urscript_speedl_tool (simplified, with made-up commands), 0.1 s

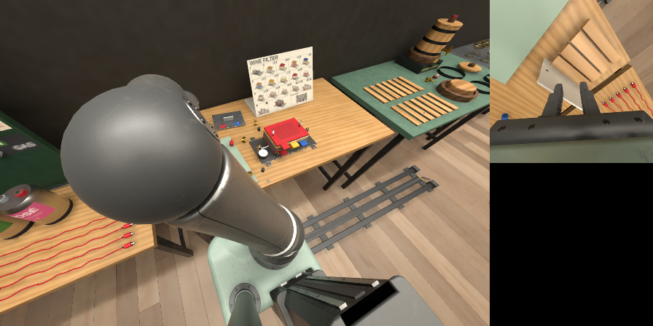R -200 501 358, -17 98 -8, -23 -12 -97, 26. Base. Camera 676, 0 83 56, 100 0 0

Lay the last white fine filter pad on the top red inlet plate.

speedl(in_tool([-0.157, 0.045, -0.016, -0.12, -0.22, -1.18]), a=5)
rq_move(194)
set_base([0.000, 0.000, 0.00])
